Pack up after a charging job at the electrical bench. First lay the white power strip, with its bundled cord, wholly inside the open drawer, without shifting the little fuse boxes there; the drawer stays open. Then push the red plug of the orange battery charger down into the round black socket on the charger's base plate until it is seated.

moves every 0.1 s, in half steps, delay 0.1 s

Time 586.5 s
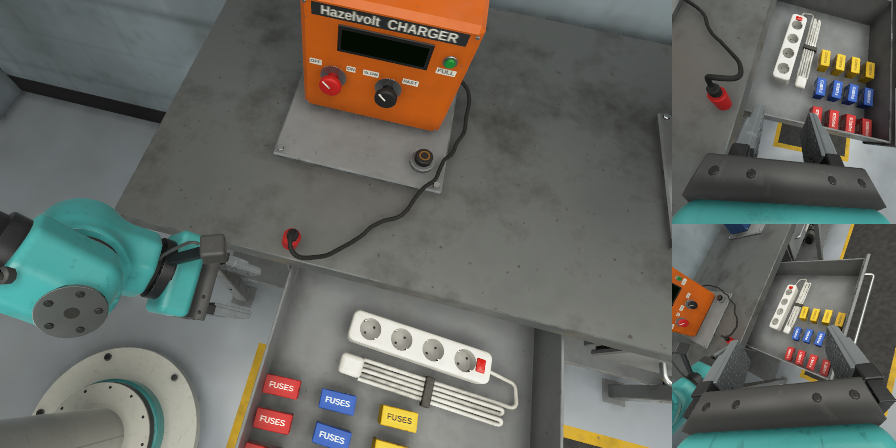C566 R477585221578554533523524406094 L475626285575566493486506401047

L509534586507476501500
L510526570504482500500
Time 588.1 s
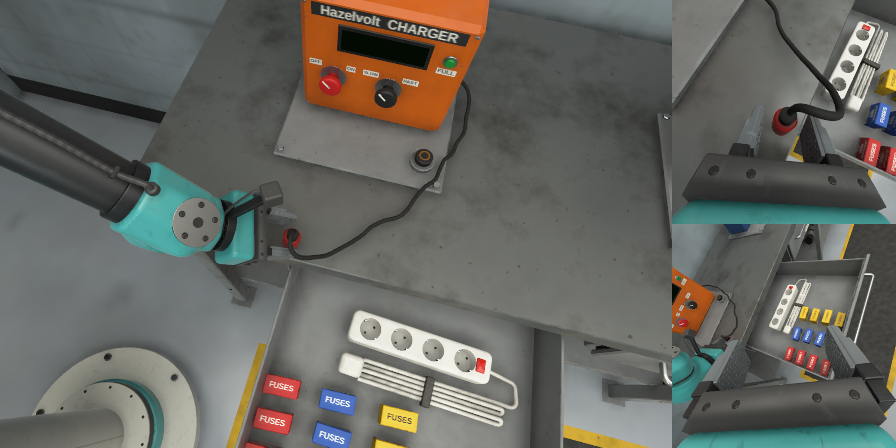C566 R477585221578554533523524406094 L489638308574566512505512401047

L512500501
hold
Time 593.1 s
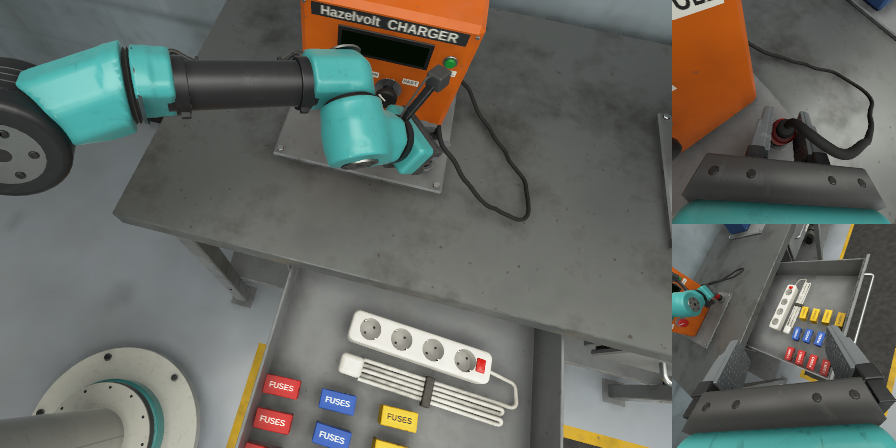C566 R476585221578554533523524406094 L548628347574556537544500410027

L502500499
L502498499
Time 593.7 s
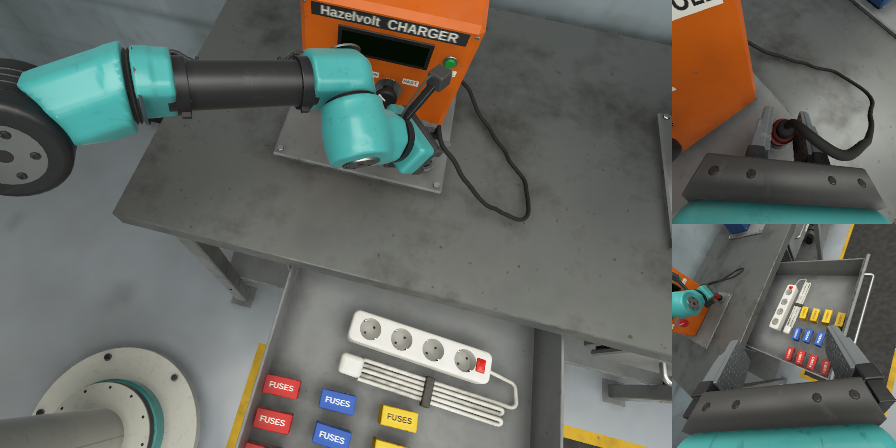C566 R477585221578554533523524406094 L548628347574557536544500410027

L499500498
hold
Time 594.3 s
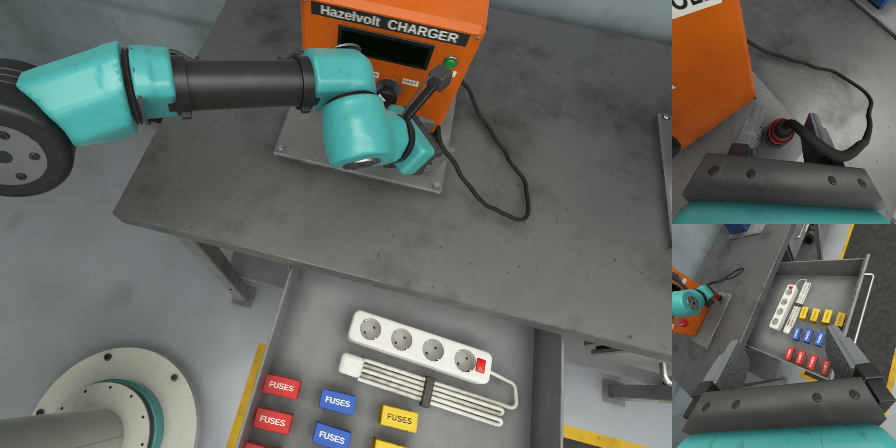C566 R477585221578554533523524406094 L548628347573557536545499411048

L473492487
L457492478
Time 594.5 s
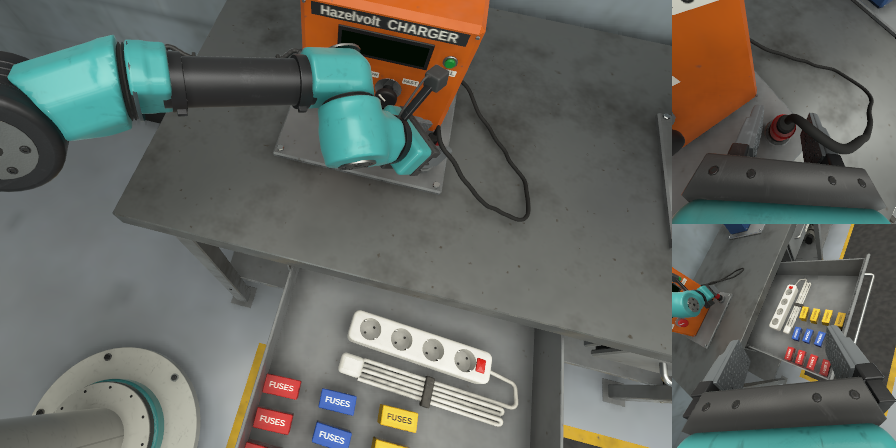C566 R477585221578554533523524406094 L546628346573557537545499411048

L442484472
L433478468501500502503
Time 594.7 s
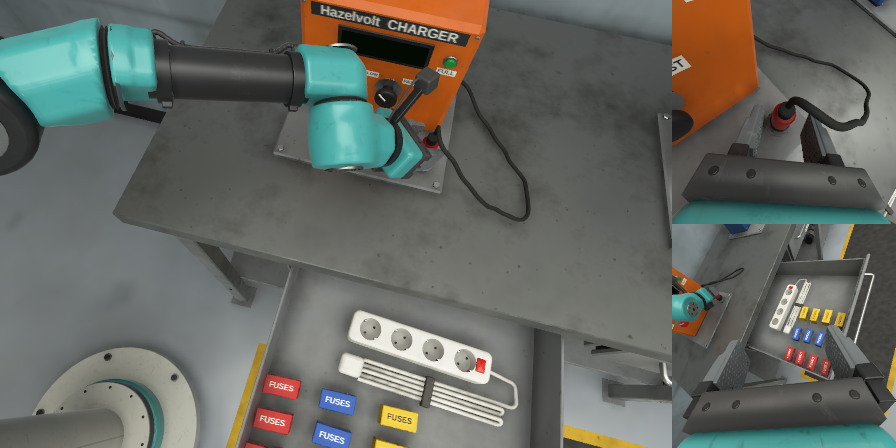C566 R477585221578554533523524406094 L541627344574557537545499411048

L429464465501500502507
L428450463
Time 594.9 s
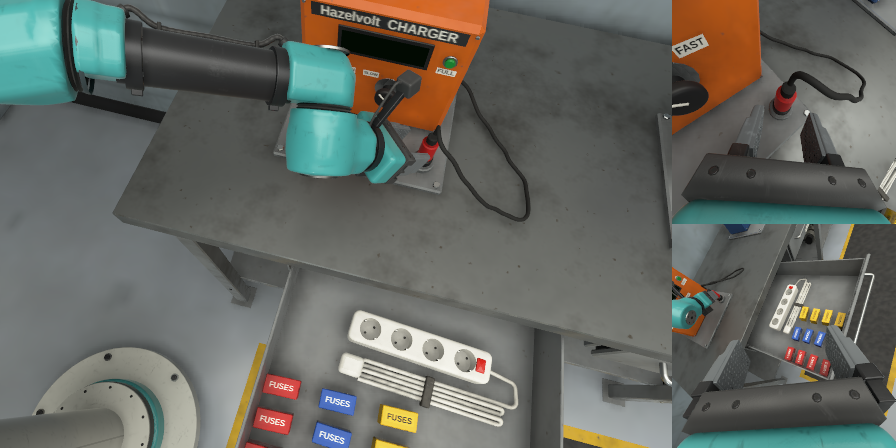C566 R477585221578554533523524406094 L534624341574557537545500411048

L436448468501500502504
L444452471
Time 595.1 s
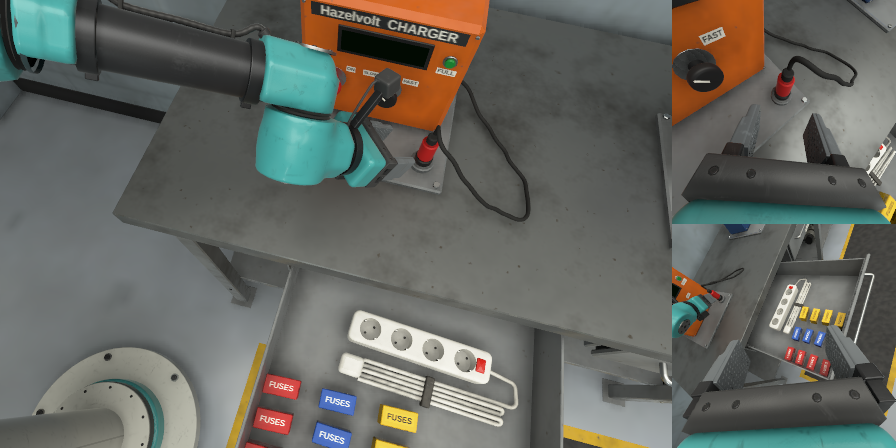C566 R477585221578554533523524406094 L527619336574557537545500410055

L460466480
L473476487
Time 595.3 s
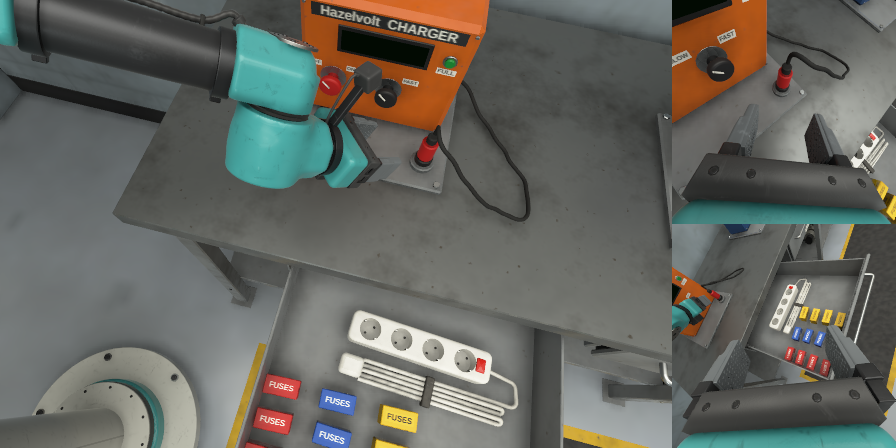C566 R477585221578554533523524406094 L520614333574557537544500410059

L486490494
L494496497
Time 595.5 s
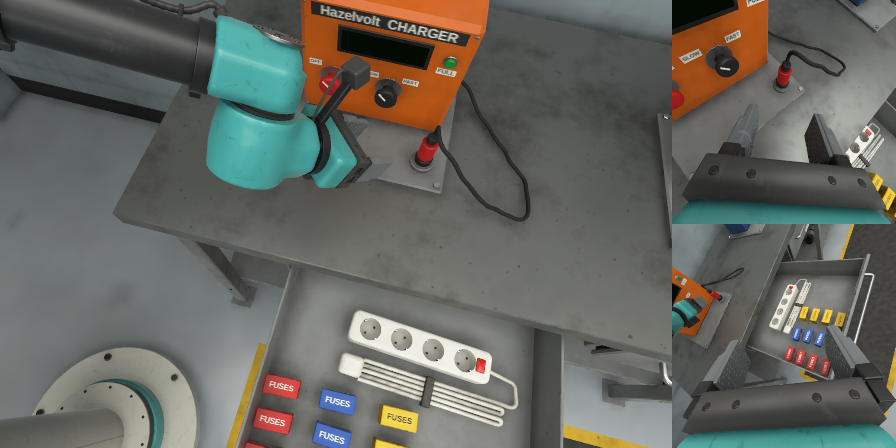C566 R477585221578554533523524406094 L517611332574557537544500410059

hold
hold
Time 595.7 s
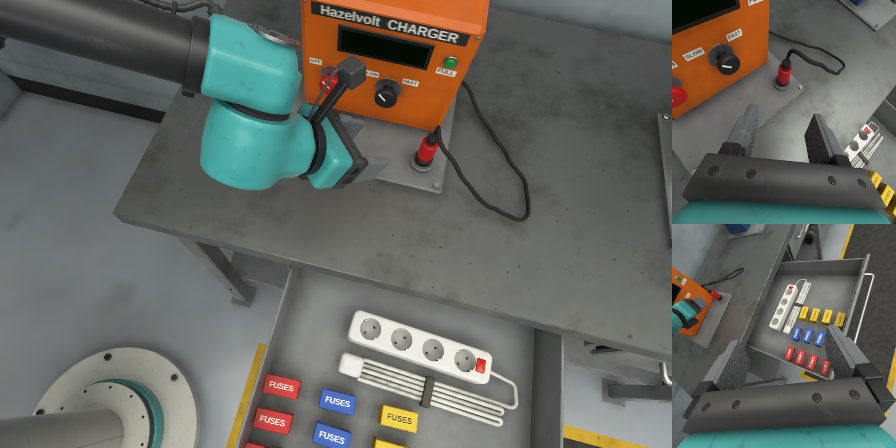C566 R477585221578554533523524406094 L516611331573557537544500410059

hold
hold
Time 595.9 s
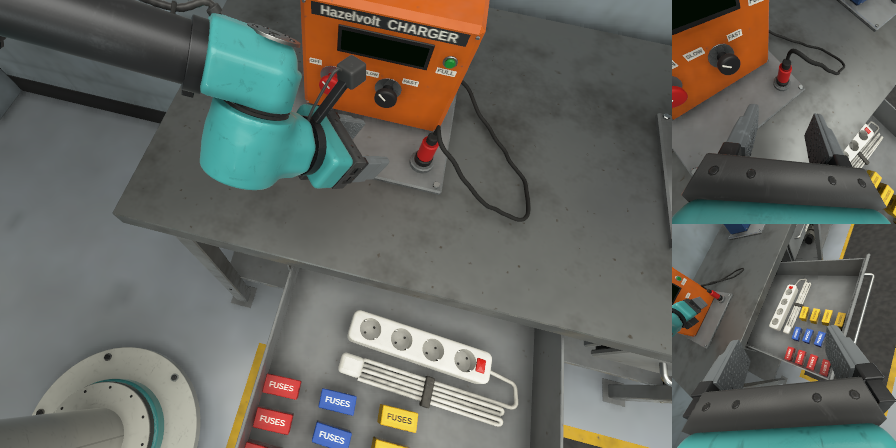C566 R477585221578554533523524406094 L516610331573557537545500410059

hold
hold
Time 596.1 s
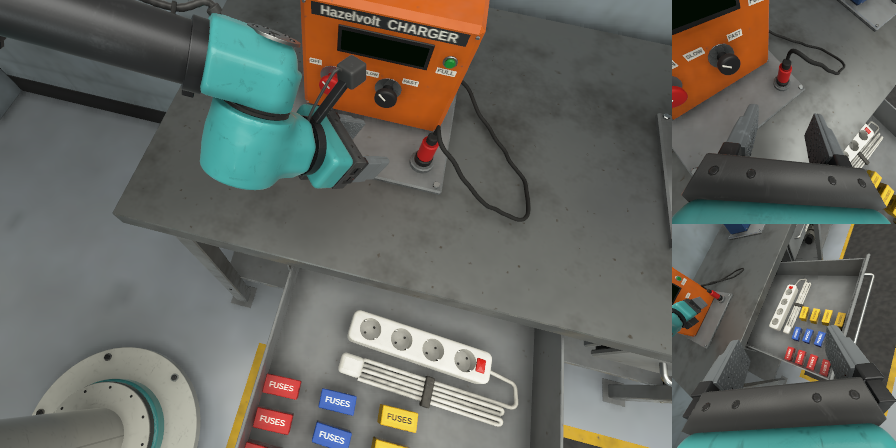C566 R477585221578554533523524406094 L516610331573557537545500410059

hold
hold
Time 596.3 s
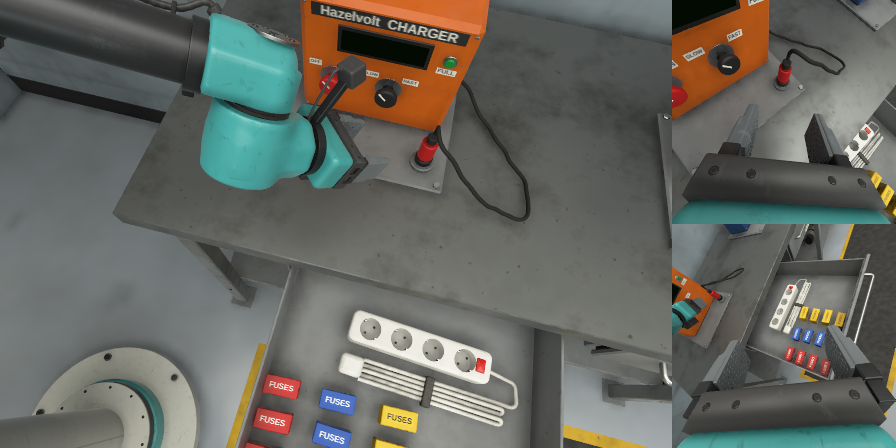C566 R477585221578554533523524406094 L516610331573557537545500410059

hold
hold
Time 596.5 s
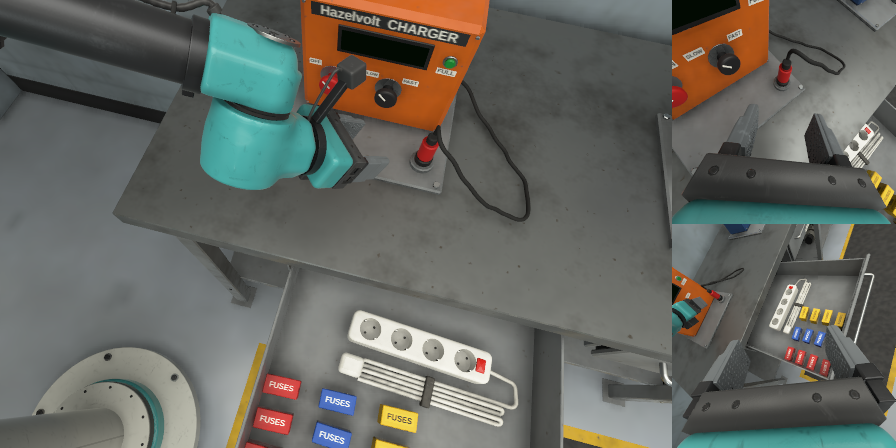C566 R477585221578554533523524406094 L516610331573557537545500410059

done
